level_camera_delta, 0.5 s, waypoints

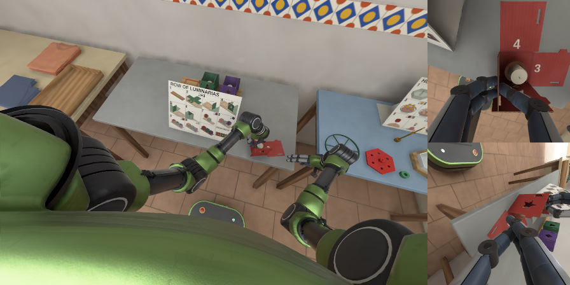R 431 824 295, -65 70 31, -62 -72 31, 0, tips 0 25 140, 12 21 157, -12 24 157. L 228 808 396, 0 100 0, 100 0 -1, 0, tips 0 6 142, 12 -8 145, -12 -6 144. Base. Camera 908, 0 90 44, 100 0 0

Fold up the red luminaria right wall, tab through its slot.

R541563521500491499500t500508493i500498500m500492499 L500501508499542500500t500481490i500517491m500519489 B500500500
